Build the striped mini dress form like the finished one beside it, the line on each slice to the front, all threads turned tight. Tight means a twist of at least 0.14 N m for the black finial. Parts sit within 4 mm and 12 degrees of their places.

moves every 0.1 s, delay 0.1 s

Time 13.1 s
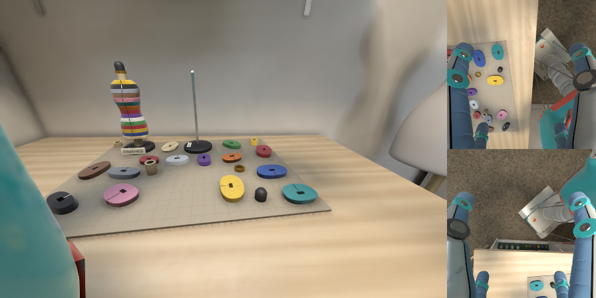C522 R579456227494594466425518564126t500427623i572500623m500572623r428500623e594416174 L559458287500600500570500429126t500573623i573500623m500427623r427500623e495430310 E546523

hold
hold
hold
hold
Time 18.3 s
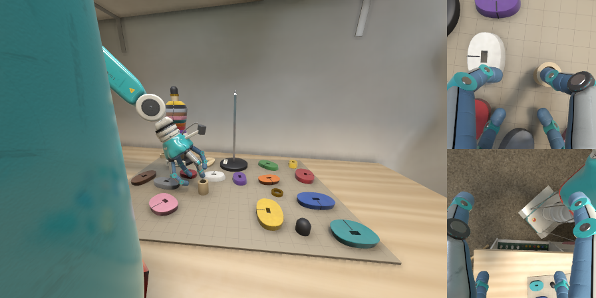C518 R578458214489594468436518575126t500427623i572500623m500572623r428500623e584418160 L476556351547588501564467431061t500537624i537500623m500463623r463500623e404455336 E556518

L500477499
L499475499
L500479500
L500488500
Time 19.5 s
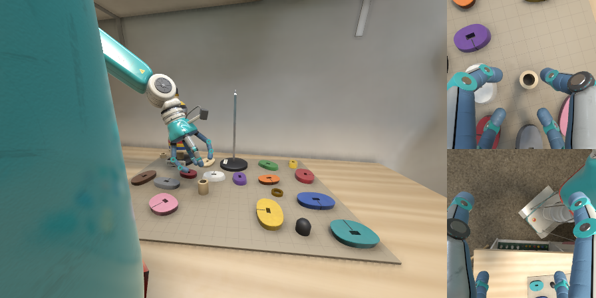C518 R578458214489594468436518575126t500427623i572500623m500572623r428500623e584418160 L480545347543588481528467410061t500537624i537500623m500463623r463500623e403454333 E556518

L508501489500536500500
L507503489500535499500
L506504489501533499500
L505504489501530500500
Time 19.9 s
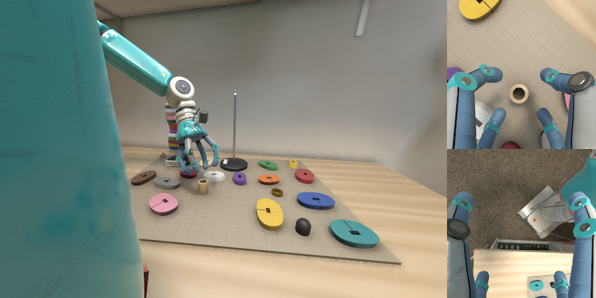C518 R578458214489594468436518575126t500427623i572500623m500572623r428500623e584418159 L483546341525588460472467410061t500537624i537500623m500463623r463500623e413459343 E556518

L504503492500523500500
L502502495500516500500
L500501497500508500500
hold
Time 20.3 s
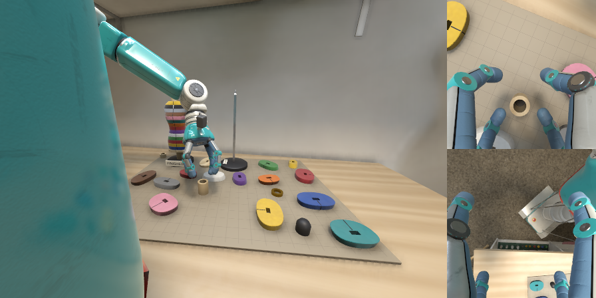C518 R578458214489594468436518575126t500427623i572500623m500572623r428500623e584418159 L484548339514588455451467420061t500537624i537500623m500463623r463500623e417461346 E556518

L500499499500500500500
L500499500
L500500500
L499507500
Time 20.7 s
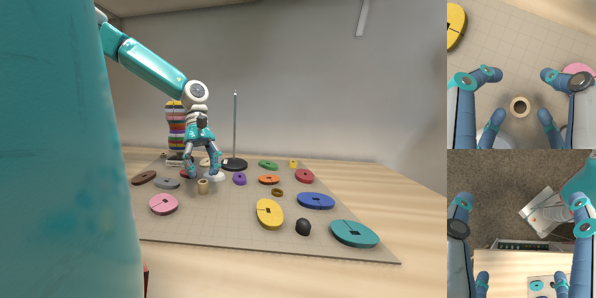C518 R578458214489594468436518575126t500427623i572500623m500572623r428500623e584418159 L484548339514588455450467420061t500537624i537500623m500463623r463500623e418461347 E556518

L499515500e510503505
L500517500e509503505
L501514500
L499508500
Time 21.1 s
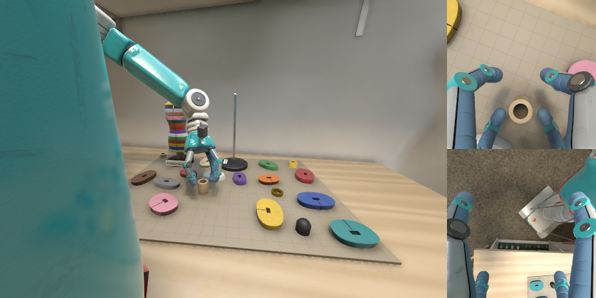C518 R578458214489594468436518575126t500427623i572500623m500572623r428500623e584418159 L484554339514588455450467420061t500537624i537500623m500463623r463500623e421462348 E556518

hold
hold
hold
Lt500491500i492500500m500508500r508500500
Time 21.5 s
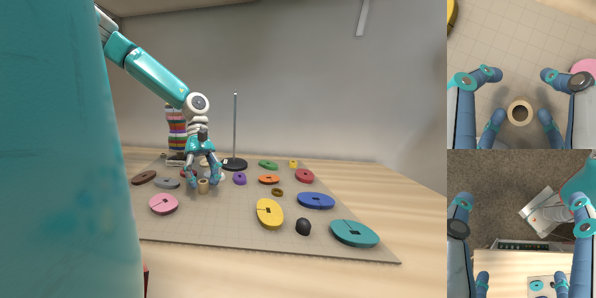C518 R578458214489594468436518575126t500427623i572500623m500572623r428500623e584418160 L484556339514588455450467420061t500537624i537500623m500463623r463500623e422463349 E556518

Lt500497499i497500499m500503499r503500499
Lt500491497i488500497m500512497r512500497
Lt500494500i495500500m500505500r505500500
Lt500497501
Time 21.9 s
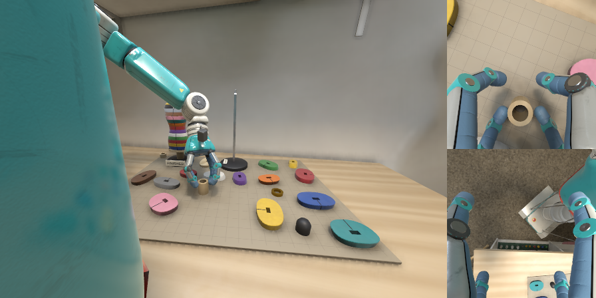C518 R578458214489594468436518575126t500427623i572500623m500572623r428500623e584418160 L484556339514588455450467420045t500529622i529500622m500471622r471500622e422463349 E556518

Lt500498501i498500501m500497501r497500501
Lt500497499i496500499m500505499r505500499
Lt500489496i485500495m500516495r516500495
Lt500484493i478500490m500525490r525500490
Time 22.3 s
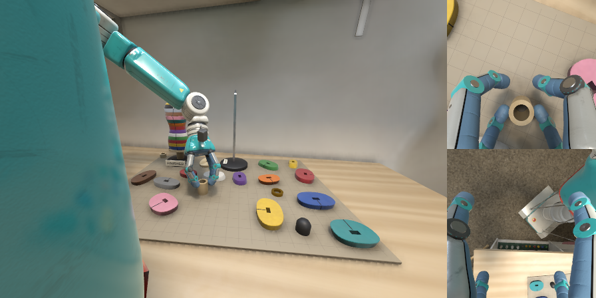C518 R578458214489594468436518575126t500427623i572500623m500572623r428500623e584418160 L484555339514588455450467420036t500523622i523500621m500474622r474500622e422463349 E556518

Li481500491
L499493500t500508503i510500504m500500501r499500501
L499482500t500513506i517500508
L501472504500498500500m500500501
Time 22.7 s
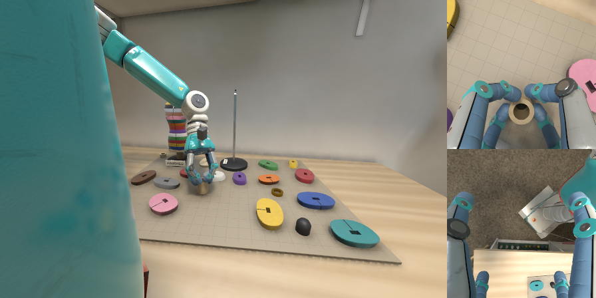C518 R578458214489594468436518575126t500427623i572500623m500572623r428500623e584418159 L484554339514588455450467420031t500518620i514500618m500474623r474500623e421463348 E556518

L504466511500493500500
L506460520500488500500r502500500
L507454527500485500500
L508452530500484500500r503500500
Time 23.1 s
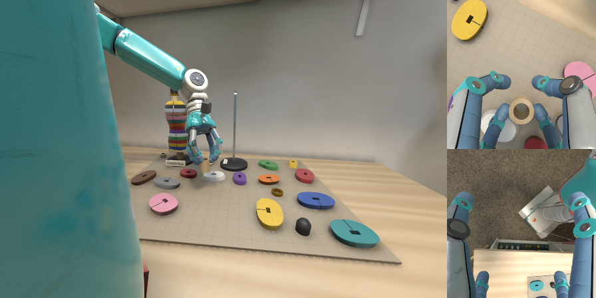C518 R578458214489594468436518575126t500427623i572500623m500572623r428500623e584418160 L486538345519588457461467414039t500525623i525500623m500473624r472500624e416459345 E556518

L509451531500484500500m500503499
L509452532500485500500r504500499
L508452533500487500500m500504499
L509453533500490500500
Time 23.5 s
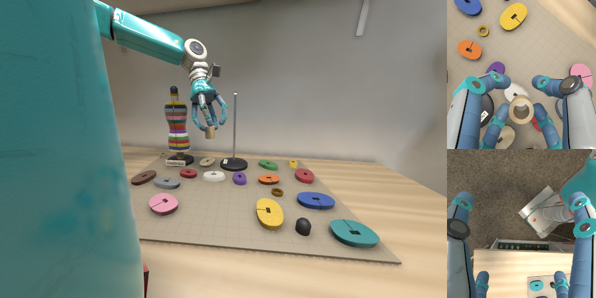C518 R578458214489594468436518575126t500427623i572500623m500572623r428500623e584418160 L490517360529588463482467407039t500525623i526500623m500473624r473500624e413456342 E556518

L510454534500492500500m500504499r504500499
L511455535500491500500
L512456536500488500500m500504499
L512458536501486500500m500505499e525494509
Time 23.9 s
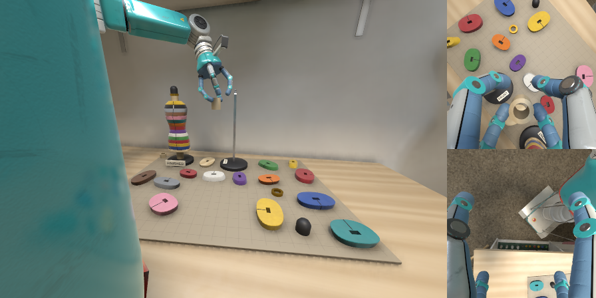C518 R578458214489594468436518575126t500427623i572500623m500572623r428500623e584418159 L494497375534588467496466406039t500525623i526500623m500473624r473500624e420455345 E556518

L513461535501485500500r504500499e528491508
L512467530500486500500r505500498
L509476523500488500500
L505485515501492500500m500505498
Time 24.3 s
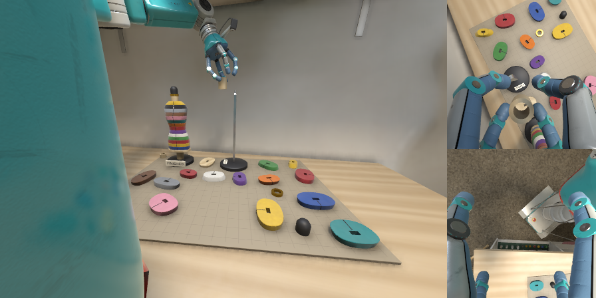C518 R578458214489594468436518575126t500427623i572500623m500572623r428500623e584418160 L500482389540588475516466407038t500525623i526500623m500473624r474500623e431452349 E556518

L501492506
hold
L499499499500500500500m500506498
hold
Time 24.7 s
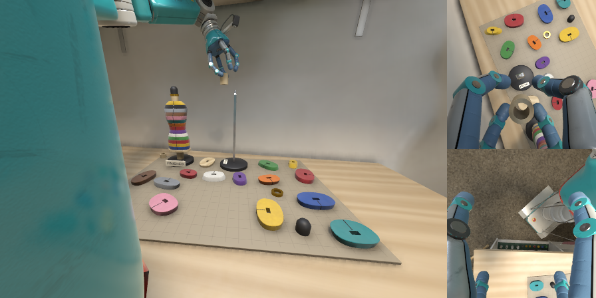C518 R578458214489594468436518575126t500427623i572500623m500572623r428500623e584418160 L501479392541588478521467408038t500525623i526500623m500474623r474500623e435452350 E556518

L504500497r505500498
L512502493
L518504490500500499500r506500498
L519504490
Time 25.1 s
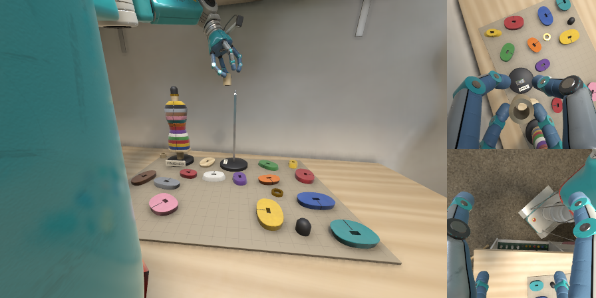C518 R578458214489594468436518575126t500427623i572500623m500572623r428500623e584418160 L505480390542588478521467408038t500525623i526500623m500474623r474500623e436452350 E556518

L514503491500500499500
L508501494m500506498
L504503497r506500499
L501509498
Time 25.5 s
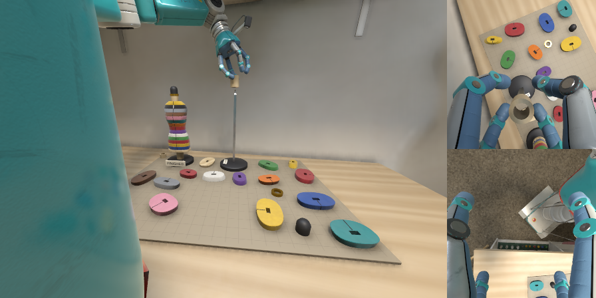C518 R578458214489594468436518575126t500427623i572500623m500572623r428500623e584418160 L510482387543588478521467408038t500525623i526500623m500474623r474500623e437452350 E556518

L499514500
L499518500m500506498r507500498
L500519499501500502500m500507498
L500517499503500505500
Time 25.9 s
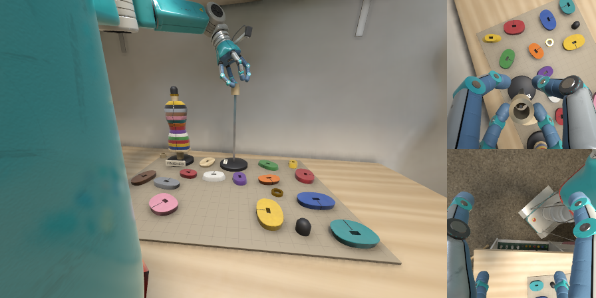C518 R578458214489594468436518575126t500427623i572500623m500572623r428500623e584418159 L510489387542588478521467408038t500525623i526500623m500474623r474500624e436454351 E556518

L501513499506500509500
L502510498508500513500
L503508497509500516500
L502508498509500516500
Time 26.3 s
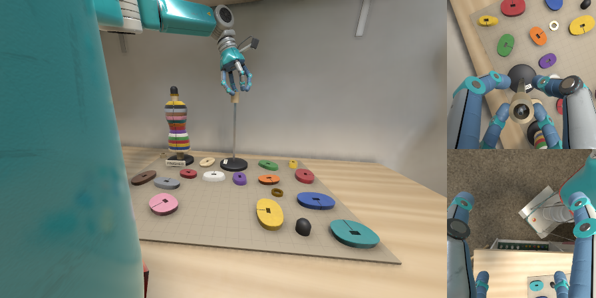C518 R578458214489594468436518575126t500427623i572500623m500572623r428500623e584418160 L511495387528595486525479405038t500525623i526500623m500474623r474500623e438454351 E556518

L501509498509500516500e518494501
L501509498509500516500r507500498e519493500
L501509498509500516500
L501509498509500516500
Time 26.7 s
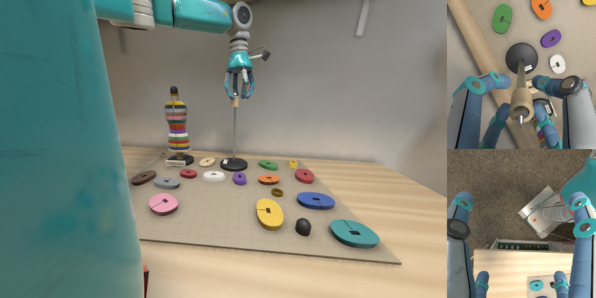C518 R578458214489594468436518575126t500427623i572500623m500572623r428500623e584418159 L511500387503600500528499404038t500525623i526500623m500474623r474500623e446452352 E556518

L501509499509499516500
L501509499509499516500
L501510498509500516500m500508498
L500510499509500516500r507500497
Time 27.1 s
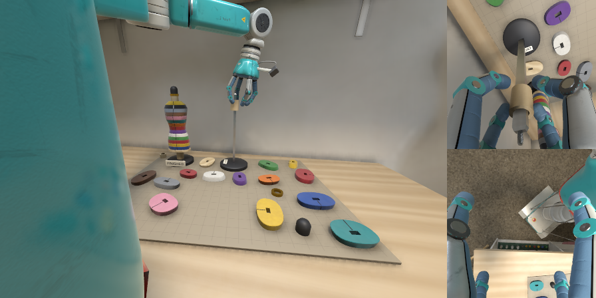C518 R578458214489594468436518575126t500427623i572500623m500572623r428500623e584418160 L512504387479597513527518405038t500525623i526500623m500474623r474500623e455451352 E556518

L499512499509500516500
L499514499508500515500
L500522499505500510500
L499534499
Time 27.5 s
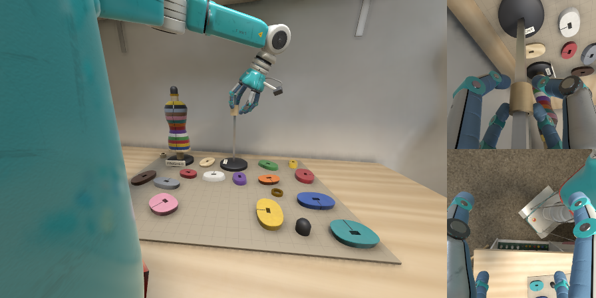C518 R578458214489594468436518575126t500427623i572500623m500572623r428500623e584418160 L511511387457587524520535409038t500525623i526500623m500474624r475500623e465453351 E556518

L498542499500500499500
L499544499499500497500r507500498
L499543499498500497500m500509497
L499543499r506500499
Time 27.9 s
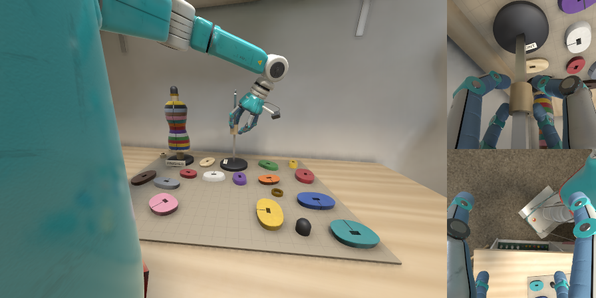C518 R578458214489594468436518575126t500427623i572500623m500572623r428500623e584418159 L511529387458587524520535409038t500525623i526500623m500473624r475500623e468460353 E556518

L499543499499500498500e506519502
L499543499499500497500e507517501
L499537499499500497500e503518501
L499528499499500498500e503517501
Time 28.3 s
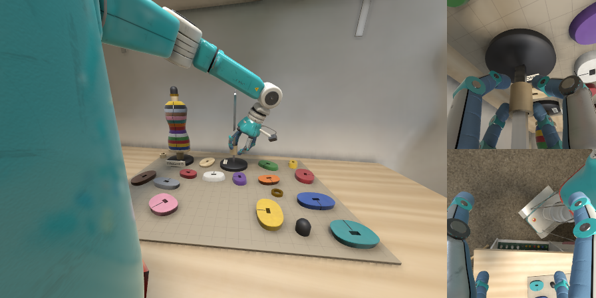C518 R578458214489594468436518575126t500427623i572500623m500572623r428500623e584418159 L511549387460589523521533408038t500525623i526500623m500474624r475500623e470469354 E556518

L499517499m500510496e502510500
hold
hold
R499499499 L499498499r505500498
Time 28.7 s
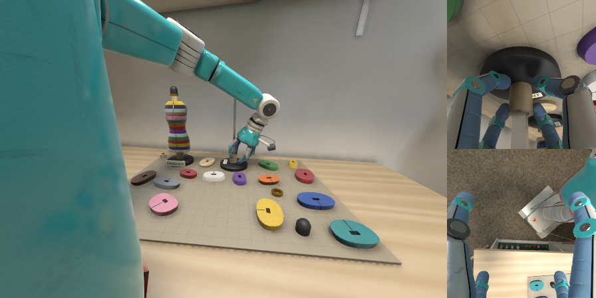C518 R578458214489594468436518575126t500427623i572500623m500572623r428500623e584418159 L511555387462590522522532408038t500525623i526500623m500473623r475500623e471474354 E556518

hold
Lt500509500i508500500m500502497r496500499
Lt500517500i517500500m500491498r485500499
Lt500523500i524500500m500479499r473500499
Lt500525500i526500500m500468500r468500500
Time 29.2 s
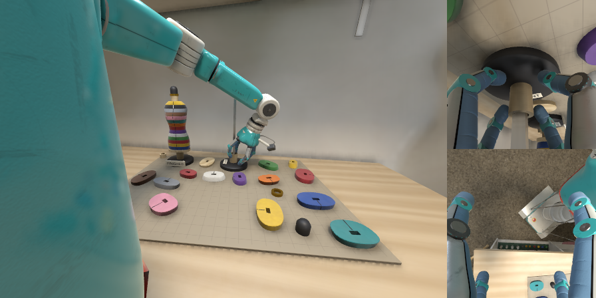C518 R578458214489594468436518575126t500427623i572500623m500572623r428500623e584418159 L511556387461590522522532408054t500537623i536500623m500469622r467500622e471474354 E556518

Lm500475501r479500501
Lm500486500r490500500
Lm500496500
hold
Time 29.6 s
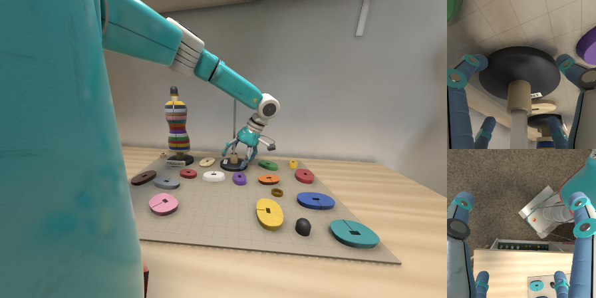C518 R578458214489594468436518575126t500427623i572500623m500572623r428500623e584418159 L511555387462590522522532408103t500558623i557500623m500442623r442500623e471474354 E556518

hold
hold
L503493498
L509484494
L517481487500500499500
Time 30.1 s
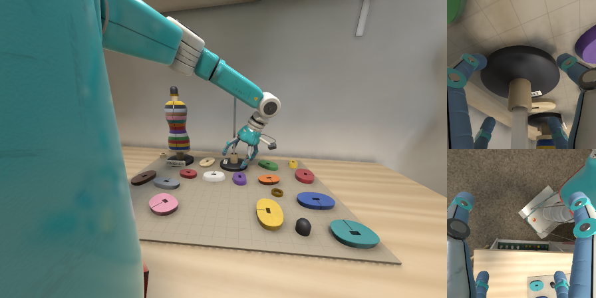C518 R578458214489594468436518575126t500427623i572500623m500572623r428500623e584418159 L513553386462590522522532408103t500558623i558500623m500442623r442500623e471473354 E556518

L525486480499501499500
L522493474498505497500
L508499469496511494500
L487501468494518492500
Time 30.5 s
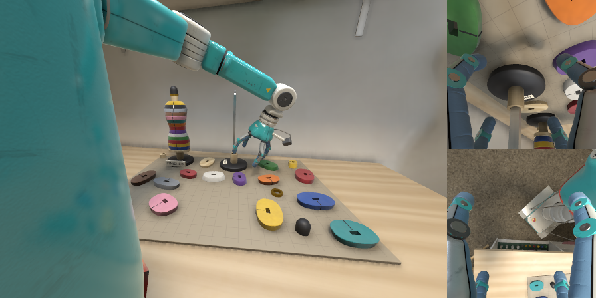C518 R578458214489594468436518575126t500427623i572500623m500572623r428500623e584418159 L522549377466591522517529406103t500558623i558500623m500442623r442500623e475471353 E556518

L468503471491526490500
L455503479489533490500
L448503487488536492500
L447503501488535494500
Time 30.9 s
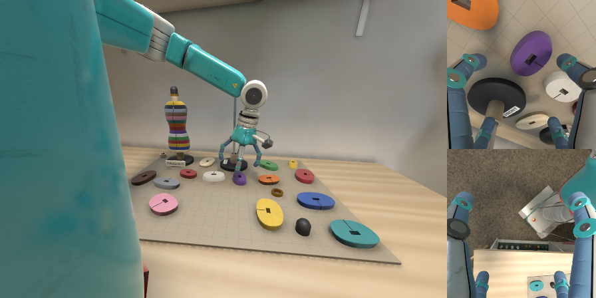C518 R578458214489594468436518575126t500427623i572500623m500572623r428500623e584418159 L508551366488597519479516404103t500558623i558500623m500442623r442500623e454466355 E556518

L449503518489532496500
L455503531490526497500
L463502538491519499500
L474501536494513500500
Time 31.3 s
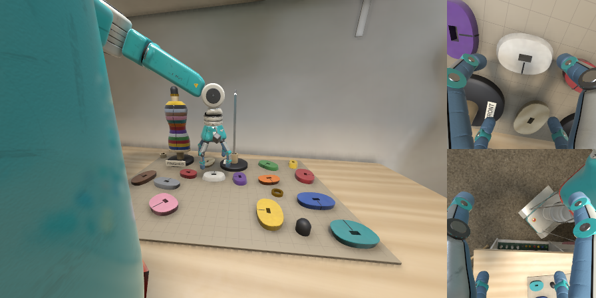C518 R578458214489594468436518575126t500427623i572500623m500572623r428500623e584418160 L487553375500600506441504420103t500558623i558500623m500442623r442500623e429463351 E556518

L483501529496509500500e501500500
L490500518498505500500
L496498507
L499499501
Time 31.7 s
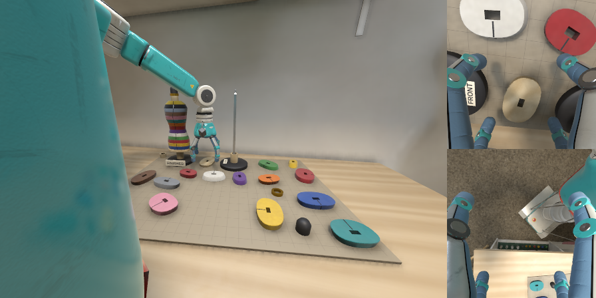C518 R578458214489594468436518575126t500427623i572500623m500572623r428500623e584418159 L480553385500600500432500427103t500558623i558500623m500442623r442500623e428463351 E556518

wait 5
L500499499
hold
hold
hold
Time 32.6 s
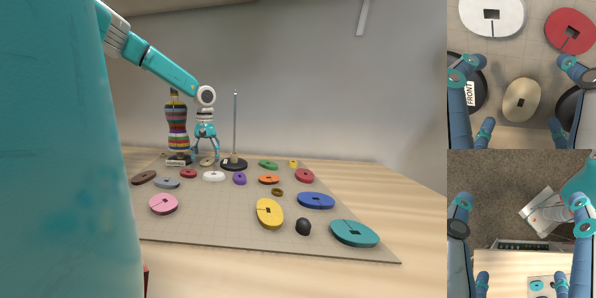C518 R578458214489594468436518575126t500427623i572500623m500572623r428500623e584418160 L480553385500600500432500427103t500558623i558500623m500442623r442500623e428463351 E556518

L499510501
L499521502
L500523502
L500518501
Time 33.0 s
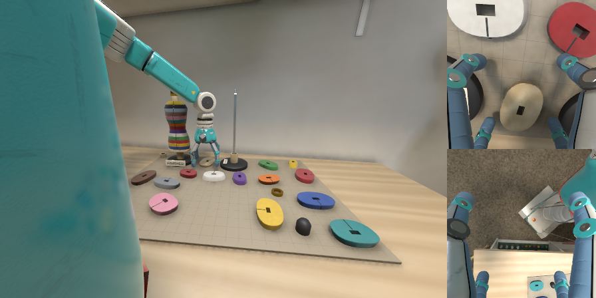C518 R578458214489594468436518575126t500427623i572500623m500572623r428500623e584418159 L480560386500600500432500427103t500558623i558500623m500442623r442500623e430465352 E556518

L499509499
hold
L499500500
hold
Lt500495500i496500500m500505500r505500500
Lt500488500i488500500m500512500r512500500
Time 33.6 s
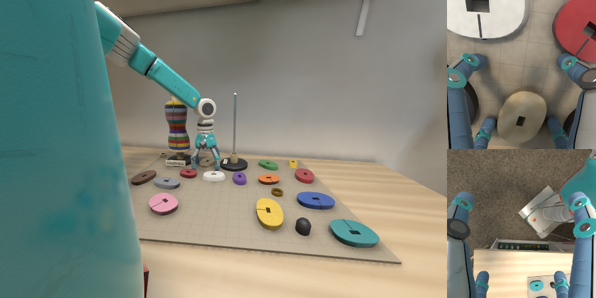C518 R578458214489594468436518575126t500427623i572500623m500572623r428500623e584418160 L480563386500600500432500427103t500558623i558500623m500442623r442500623e432468353 E556518

Lt500495500i493500501m500508501r508500501
Lt500491500i484500500m500516500r517500500
Lt500485499i475500498m500525498r526500498
Lt500483498i473500496m500526496r527500496
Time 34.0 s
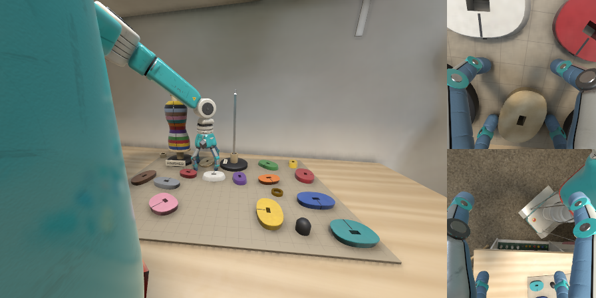C518 R578458214489594468436518575126t500427623i572500623m500572623r428500623e584418160 L480563386500600500432500427086t500550624i551500624m500450623r449500623e432468353 E556518

Lt500489498i481500497
Lt500508500i512500501m500501500r503500500
Lt500512501i518500502r502500500
hold
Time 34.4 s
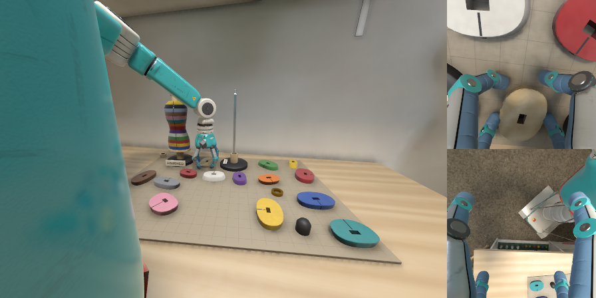C518 R578458214489594468436518575126t500427623i572500623m500572623r428500623e584418160 L480563387500600501432500427070t500536622i529500621m500453623r452500623e432468353 E556518

Lr504500500
Li504500500m500503500
L500498499m500504500r505500500
L500486499
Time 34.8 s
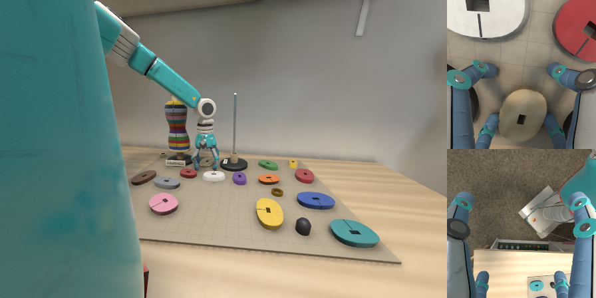C518 R578458214489594468436518575126t500427623i572500623m500572623r428500623e584418160 L480563386500600501432500427081t500546623i546500623m500451623r451500623e431468353 E556518

L501471500m500505500r506500500
L502457497500499500500m500506500
L504448495500498500500
L505444494500497500500m500507500r507500500
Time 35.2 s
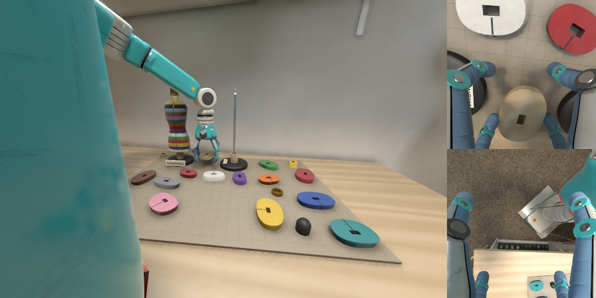C518 R578458214489594468436518575126t500427623i572500623m500572623r428500623e584418159 L481552386500600500432500426082t500546623i546500623m500451623r452500623e428464351 E556518

L506444494499497500500
L506447495499497500500m500508500r507500500
L508450497500497500500r508500500
L515450502m500509500e510489501
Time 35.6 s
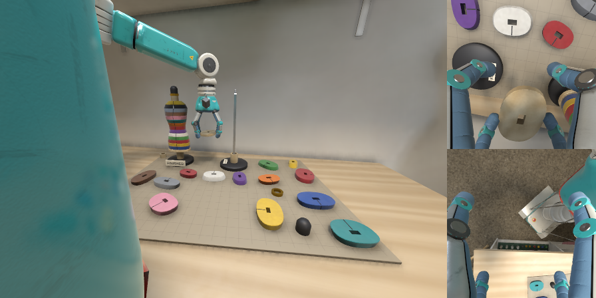C518 R578458214489594468436518575126t500427623i572500623m500572623r428500623e584418160 L483529383500600500436500423081t500546623i546500623m500451623r452500623e423458348 E556518

L523450508500498500500m500509500
L529451511500497500500m500510500r509500500
L530454512
L530456512500498500500
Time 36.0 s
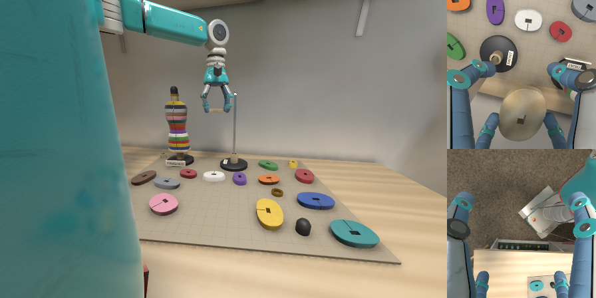C518 R578458214489594468436518575126t500427623i572500623m500572623r428500623e584418160 L493507386500600500439500421081t500546623i546500623m500452623r452500623e430454349 E556518

L527460511m500511499
L522469509501499500500r510500499
L516479506501499500500
L507488503m500511499r511500499
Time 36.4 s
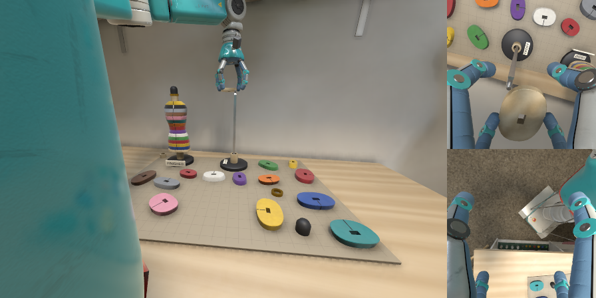C518 R578458214489594468436518575126t500427623i572500623m500572623r428500623e584418159 L504491391500600500441500419080t500546623i546500623m500452623r452500623e445450351 E556518

L501495501m500512499
Lr511500499
hold
L500500498r512500499
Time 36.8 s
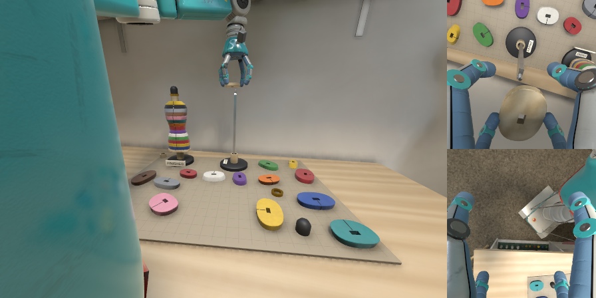C518 R578458214489594468436518575126t500427623i572500623m500572623r428500623e584418159 L507488392500600500441500419080t500546623i546500623m500452623r452500623e449450351 E556518

L501501490500501500500m500513499
L501502481500502500500
L502502477500503500500
L502502479500503500500r513500498
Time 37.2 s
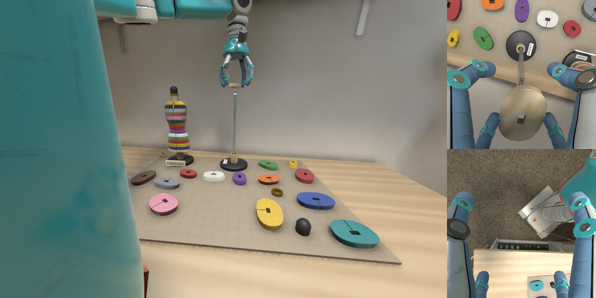C518 R578458214489594468436518575126t500427623i572500623m500572623r428500623e584418159 L507489388500600500440500420080t500546623i546500623m500452623r452500623e446450351 E556518

L501501485m500514498
L500502491500501500500
L500506496
L500511499m500514499r514500499
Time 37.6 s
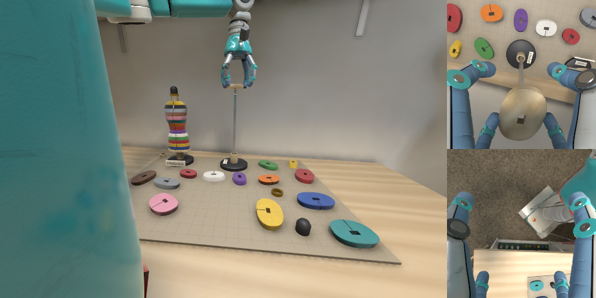C518 R578458214489594468436518575126t500427623i572500623m500572623r428500623e584418159 L508490381500600501437500422080t500546623i546500623m500453623r453500623e444450351 E556518

L499513499m500515499
L499511499e496500499
L499505500
Lr515500499
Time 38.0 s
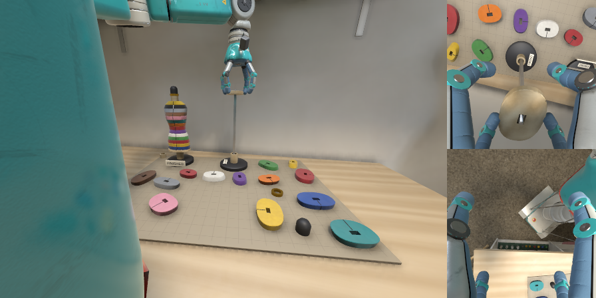C518 R578458214489594468436518575126t500427623i572500623m500572623r428500623e584418159 L508496381500600500437500422080t500546623i546500623m500453623r452500623e443451351 E556518

hold
hold
L499499499m500516498
hold
